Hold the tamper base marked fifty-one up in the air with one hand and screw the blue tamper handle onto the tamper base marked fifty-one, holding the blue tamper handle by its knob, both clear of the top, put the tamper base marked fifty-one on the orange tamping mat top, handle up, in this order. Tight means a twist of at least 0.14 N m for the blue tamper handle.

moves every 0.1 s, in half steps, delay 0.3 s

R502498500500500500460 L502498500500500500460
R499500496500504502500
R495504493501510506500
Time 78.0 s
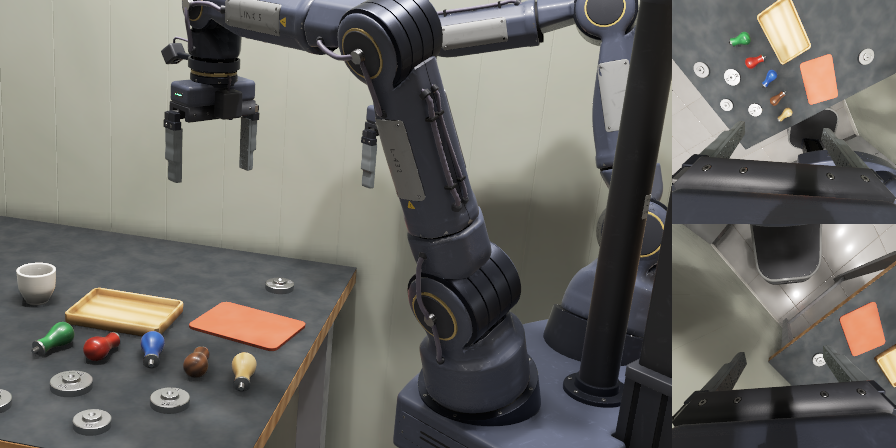C519 R532618646500600500426500433110e606540626 L463599578500600500574500567110e517540522

R488508483500522514500
R480514472499534522500
R473518465496544529500 L504502503500502500500
R466522458492552533500 L507508511500504500500
R464522458490554534500 L511518525500510500500
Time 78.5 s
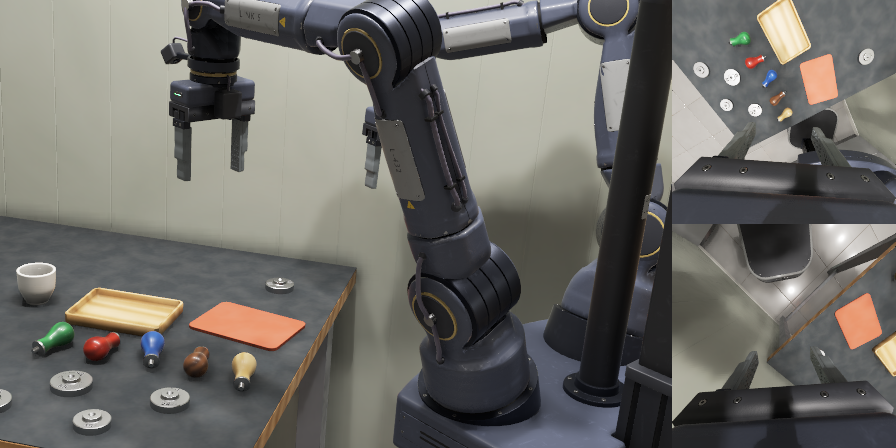C519 R530619644494600500419495441070e607539626 L463599578500600500574500567073e517540522

R464522456487554536500 L517528538500516502500
R464522456483554537500 L521540552500522500500
R464522456479554537500 L524546563500526500500
R464520454477552537500 L527552571500530500500
R464520456475550538500 L530554573500530502500
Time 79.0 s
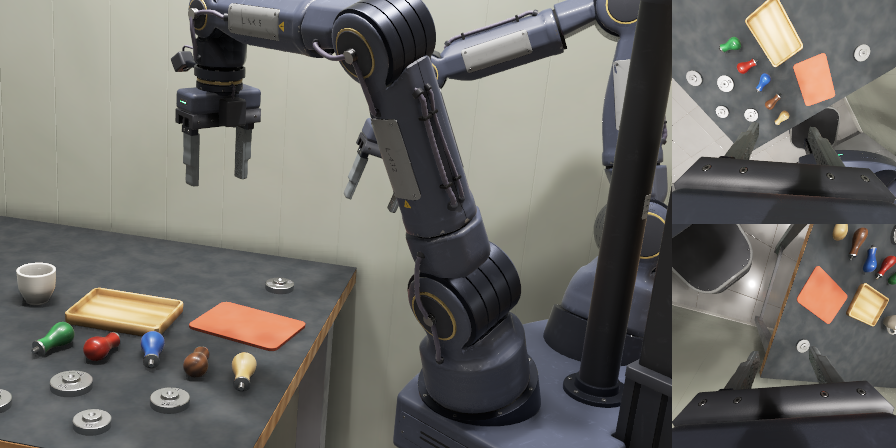C519 R521625633466594501407466484070e611537622 L465604584500600500580500560070e515540524

R464520456471548538500 L530554573502530500500
R464520456469546538500 L528554573502530500500
R466520456467544539500 L528554573500530500500
R464518454467544541500 L528556575500530502500
R464518456467544541500 L528554575502530500500
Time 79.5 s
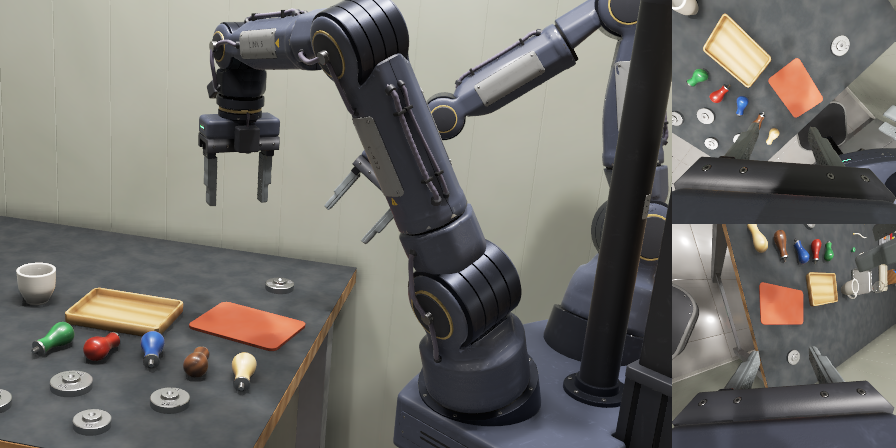C519 R512631622439579502426442534070e610536617 L471618603500600500592500538070e509543535

R464518454467542543500 L528556575502530500500
R466518456465540543500 L528556573500530500500
R466518458463536545500 L528554573500530502500
R466518456462532547500 L530554575502530500500
R466518456460528548500e393558480 L530554575502530500500
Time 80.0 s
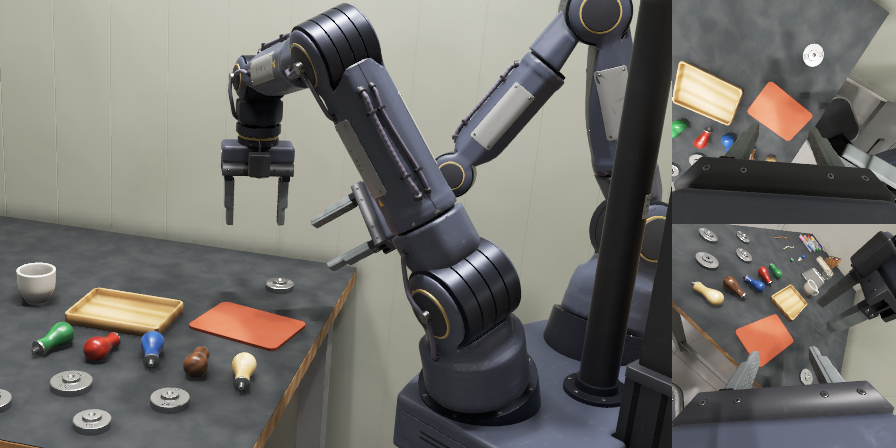C519 R502636610417555509468440573070e597538608 L477632622500600500599500512070e503549550

R466516456460524550500e394568473 L527552571500530500500
R468516454458520550500e398578475 L527550567500530502500
R470516457460516548500 L524548563502526502500
R475512461463512543500e418584505 L521540556502522500500
R482508470472508536500e436576520 L518530542500516500500
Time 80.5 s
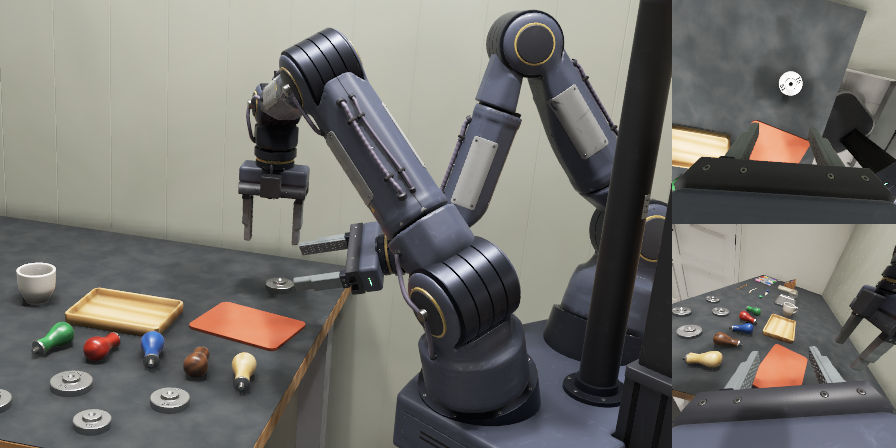C519 R494641599405524519510467594070e572550603 L483646641500600499599500485070e499559568

R487506479479504525500e457558524 L512520529500512500500
R494502489490500513500e478534515 L508510515
R499498494497500506500 L505502505
hold
hold
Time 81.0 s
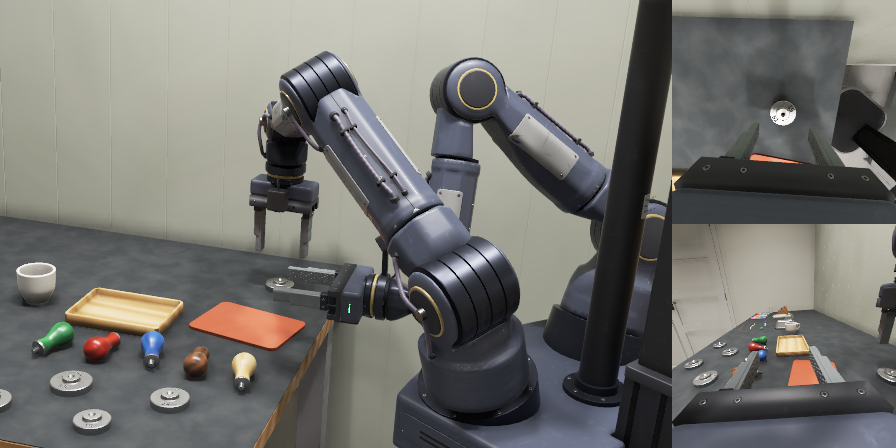C519 R488644592403501523523499597070e553569603 L487655652500600499595500470070e499568580

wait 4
R504498499 L504496499
hold
hold
L502498498500502500500
hold
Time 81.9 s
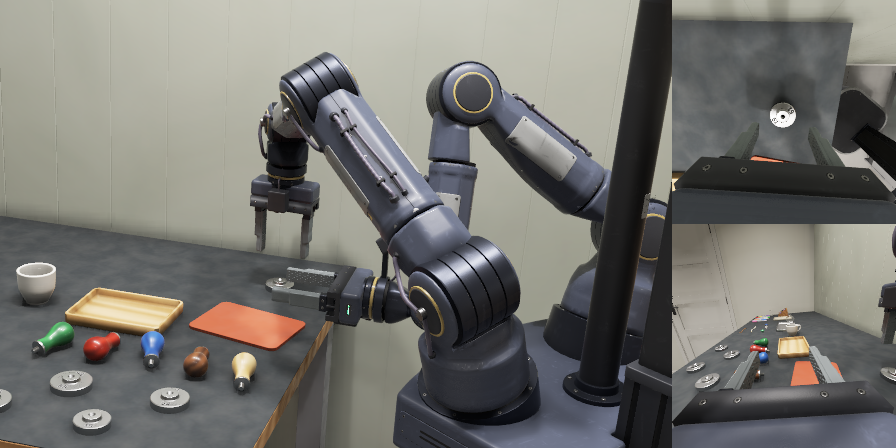C519 R488644591403500524524500597070e552571604 L487655653500600500595500470070e499569581

L502506500
L502518500
L500538500
L500554500
L500560502
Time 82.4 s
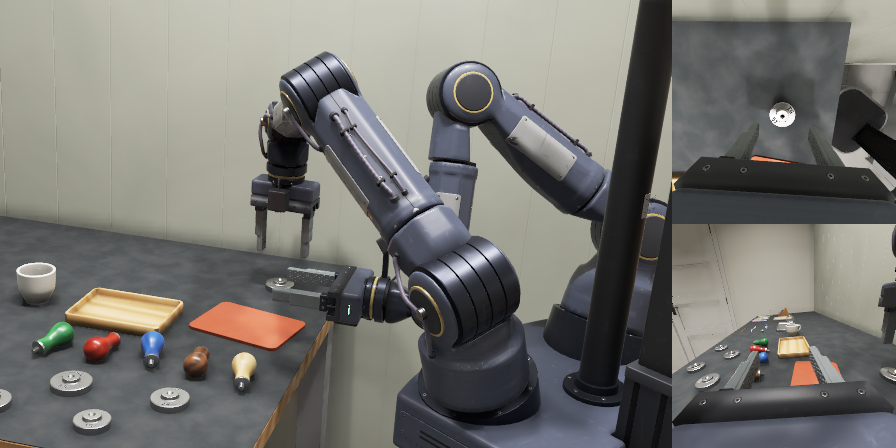C519 R488644591403500524524500597070e552571604 L487655653500600500595500469070e499569581

L500556502
L502542502
L502526500
L502510500
hold
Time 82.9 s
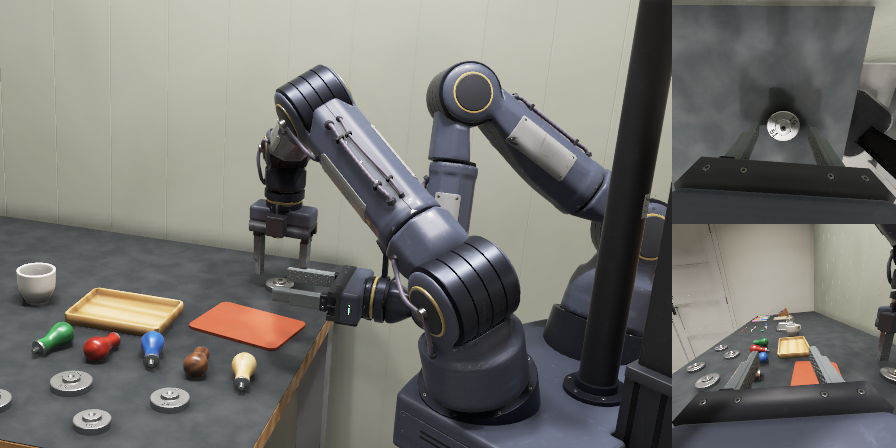C519 R488644591403500524524500597070e552571604 L487668653500600499595499469070e498574584

hold
L502498500500500502472
hold
hold
hold
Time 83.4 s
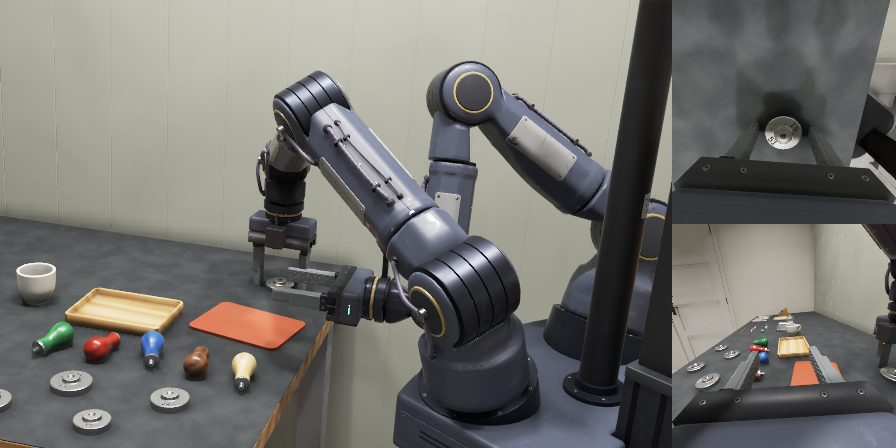C519 R488644591403500524524500597070e552571604 L487672653500600500595500469070e497576585

hold
hold
hold
hold
hold
hold
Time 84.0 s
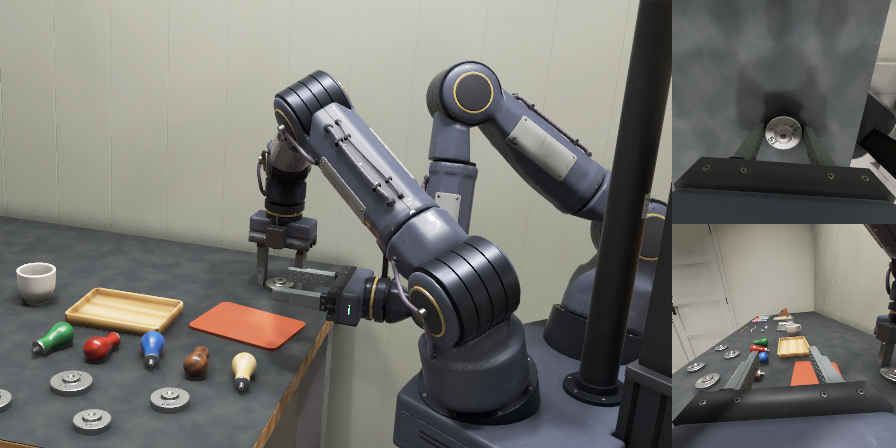C519 R488644591403500524524500597070e552571604 L487672653500600500595500469050e497576585

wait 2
L501488494
L500474488
L495450476502498500500
R502498498 L493432465
L487428445500498500500
L483434428498498500500
L478450410498496500500
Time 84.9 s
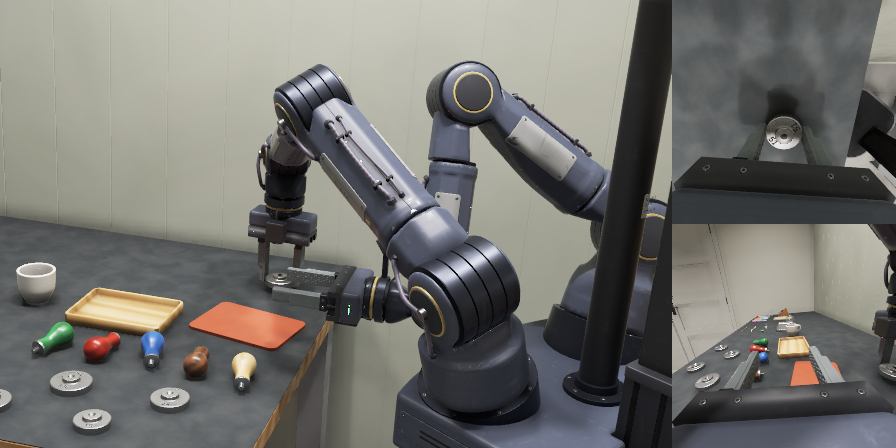C519 R488644591403500524524500597070e552571604 L486667651500600500595500469050e497572582

L477462398500496500500
L476470392500496500500
L474470390498496500500
L474472392498494498500
L476472394
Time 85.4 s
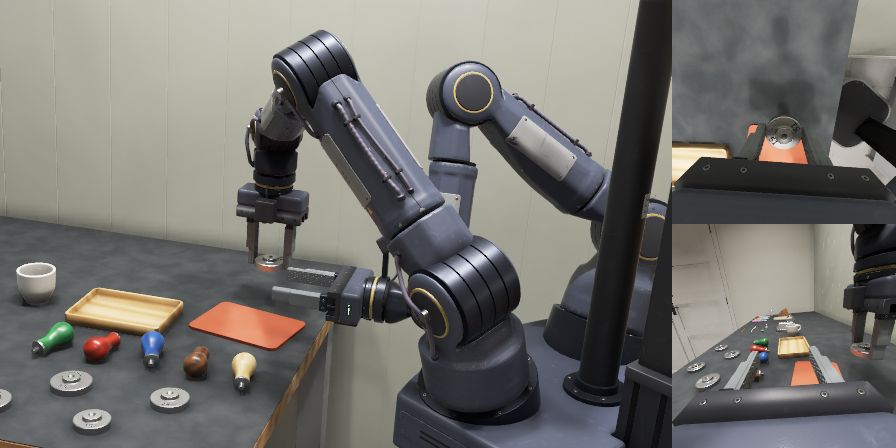C519 R488644591403500524524500597070e552571604 L482653632500600500596501472050e497558564

R494498503 L477474400500496500500
R484498504e499506522 L481476412
R469498510e497514537 L486482437498498500500
R457498514 L493488461498498500500
R449498515 L498492482
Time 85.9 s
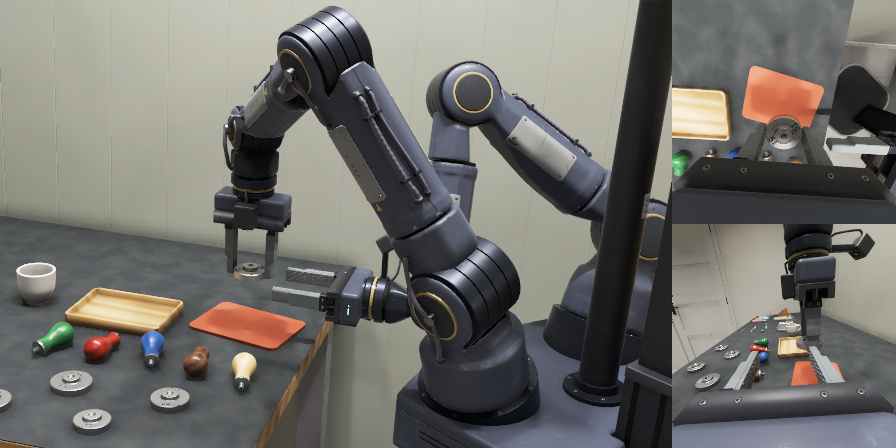C519 R488644591403500524524500597070e552571604 L475647604500600500597500475050e500548541

R449498513 L501496492
R455498512
R465498511
R479498507
R488498504
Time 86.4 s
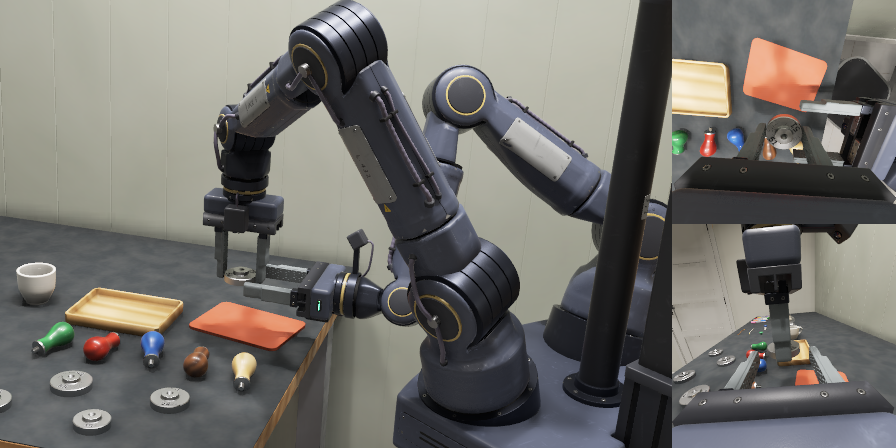C519 R476644594403500524524500597070e551574610 L473644595500600500597500477050e503546534

R496498501
hold
hold
hold
R504498499500500500472
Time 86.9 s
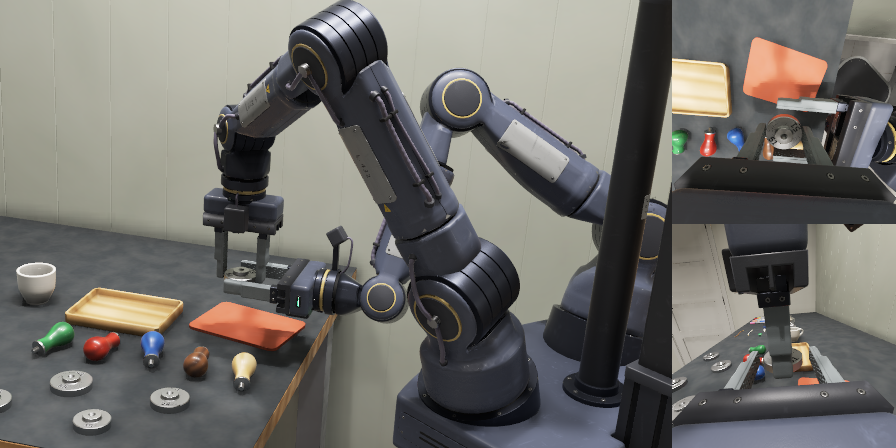C519 R470644595403500524524500597070e550575611 L473645595500600500597500477050e503546534

hold
hold
hold
hold
hold
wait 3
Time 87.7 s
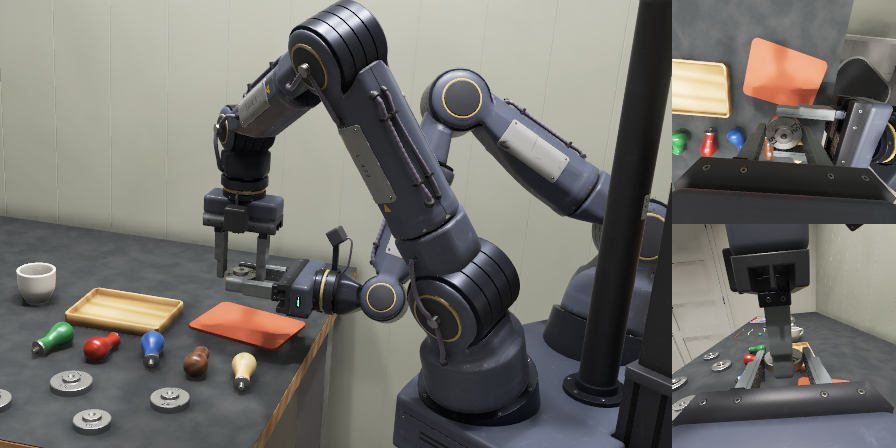C519 R470644595403500524524500597050e550575611 L473645595500600500597500477050e503546534

hold
L502498500500500500514
hold
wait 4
L504492499
L504480499
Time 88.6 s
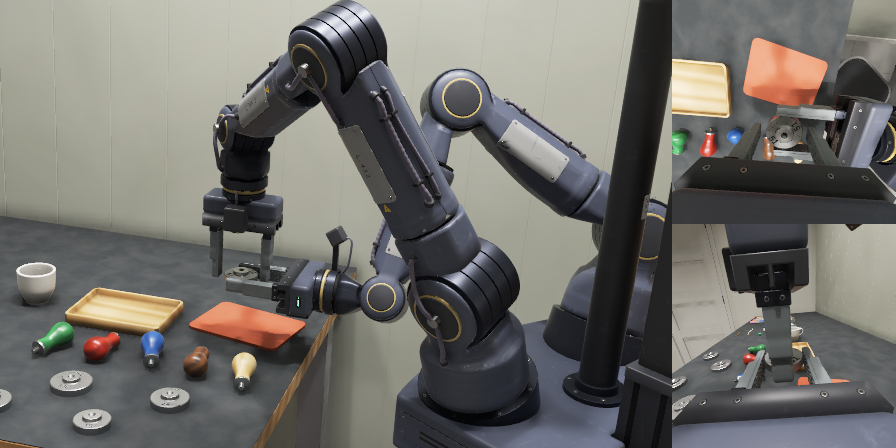C519 R470644596403500524524500597050e550575611 L473644595500600500597500477064e503546534

L502460500
L498442498498498500500
L487436494488494500500
L472442487477488497500
L455466482465482496500
L438488474453478498500
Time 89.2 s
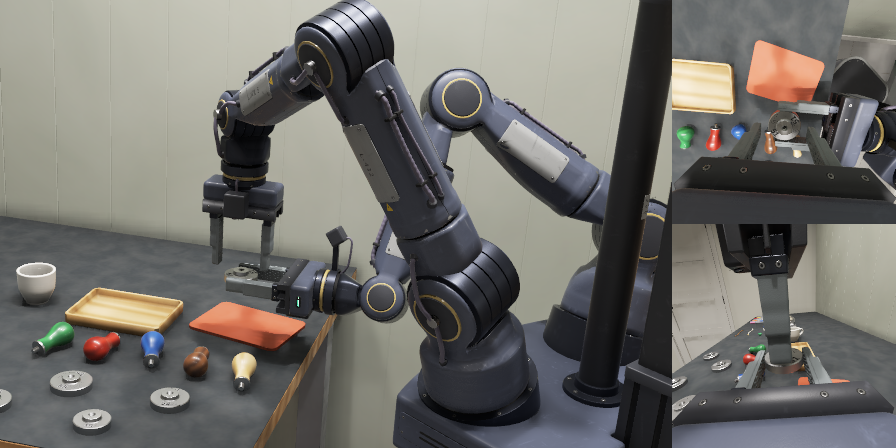C519 R470644595403500524524500597050e550575611 L473638594500600499597500477064e506544532

L432516471446476501488
L432538471446476503500
L438560472450478504500
L444578473456482506500e446586582
L453584478461486507500
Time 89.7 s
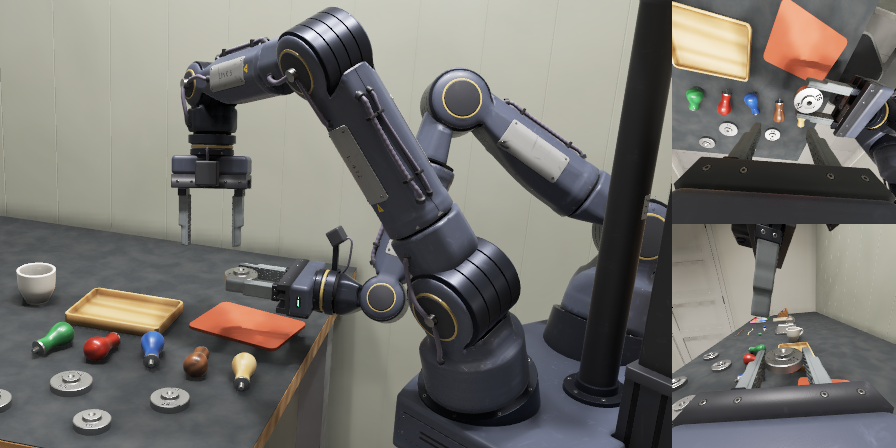C519 R470644595403500524524500597050e550575611 L460631589505595468600493494064e498551545

L457582481465488507500
L468562486472490506500
L479544491482494504500
L489522495490498503500
L498508496
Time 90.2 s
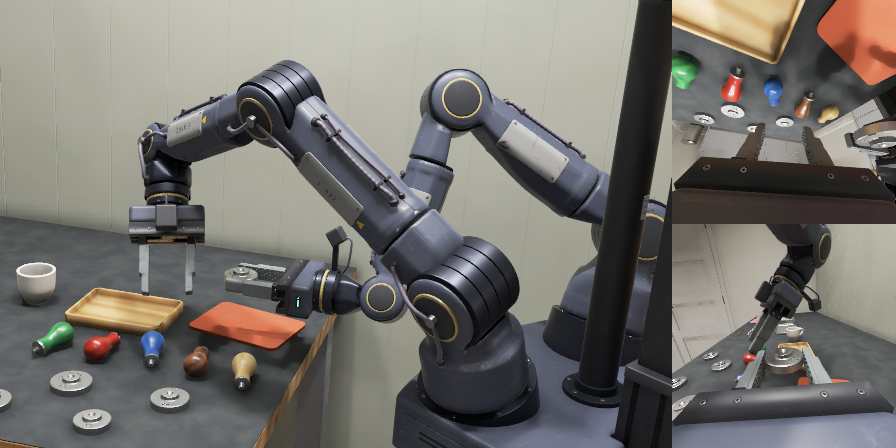C519 R470644595403500524524500597050e550575611 L446649583510577436599497512052e486571565

hold
hold
hold
hold
hold
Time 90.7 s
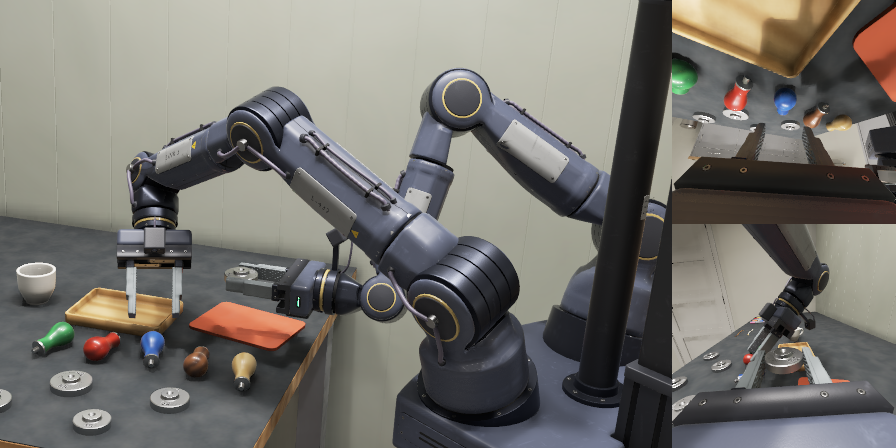C519 R470644595403500524524500597050e550575611 L442656581511570430599500515052e483579570

L502508502
L502520502
L502538500500504500500
L500548500
L500550500500504500500
L500542500500504502500
L502528500
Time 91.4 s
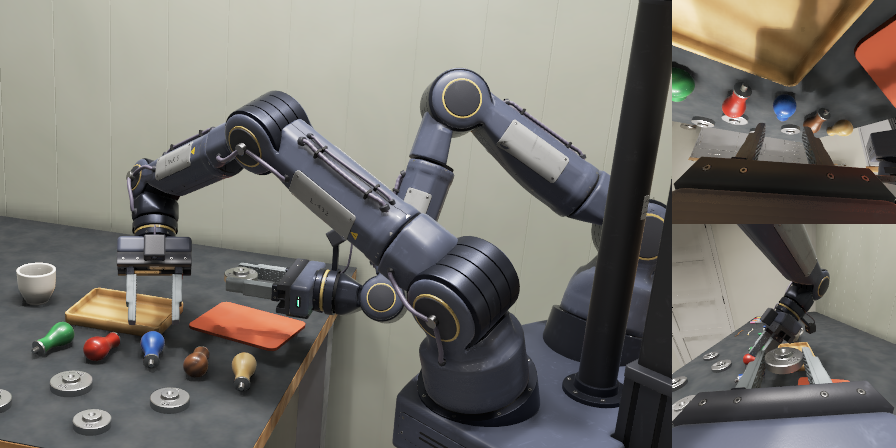C519 R470644595403500524524500597050e550575611 L442660582510571430599500514052e483581571

L502514500
L502504500
hold
hold
L504498499500500500475
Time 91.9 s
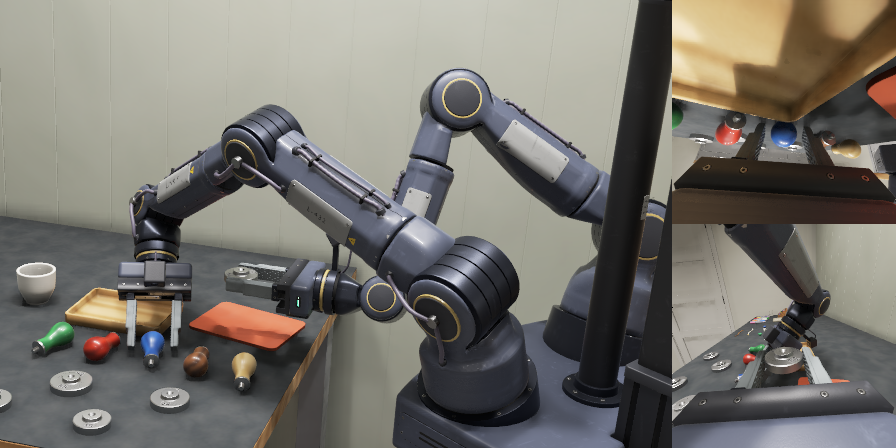C519 R470644595403500524524500597050e550575611 L442670582508570430599500512052e481586573

hold
hold
hold
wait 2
L502498500
hold
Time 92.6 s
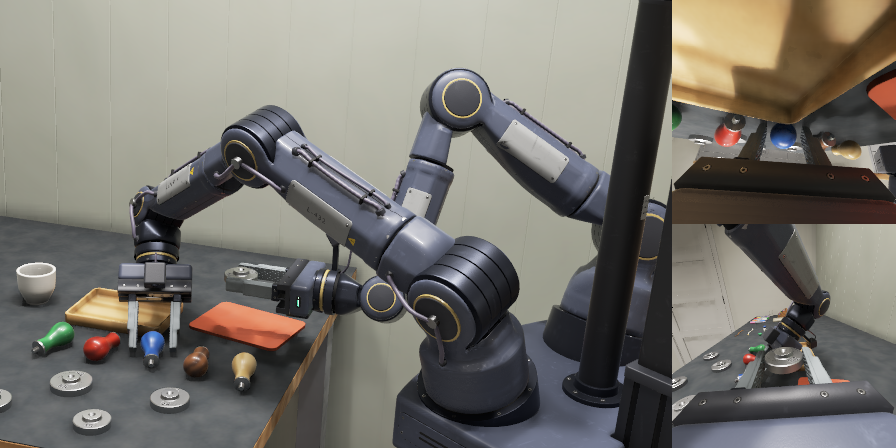C519 R470644595403500524524500597050e550575611 L442670582508571430599500512041e481586573

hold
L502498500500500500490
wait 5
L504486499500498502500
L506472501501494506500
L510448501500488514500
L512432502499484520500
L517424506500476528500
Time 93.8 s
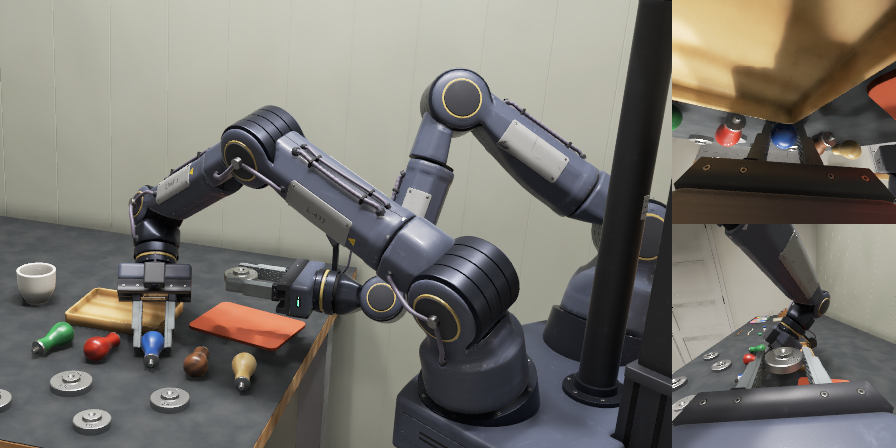C519 R470644595403500524524500597050e550575611 L442670582508571430599500512034e481586573

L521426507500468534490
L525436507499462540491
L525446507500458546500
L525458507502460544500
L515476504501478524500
